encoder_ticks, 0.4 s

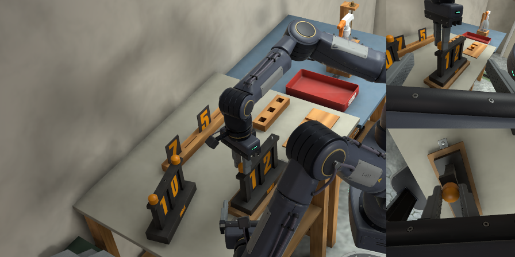R joints -17 72 58 67 -65 89 -167, 458 153 177, 0 0 -100, 87 -49 0, 25. L joints 32 30 -27 99 56 106 28, 373 334 240, 29 -95 -12, -96 -29 0, 110. Torso joints 576. Base. Camera 56 1143 1259, 36 -67 -65, -92 -37 -13
1856,2870,2706,2806,1307,3058,148,25,2418,2394,1737,3177,2684,3258,2369,110,576,0,0,2048

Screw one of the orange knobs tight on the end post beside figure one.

1856,2876,2701,2806,1308,3056,148,0,2418,2395,1737,3177,2684,3258,2369,110,576,0,0,2048
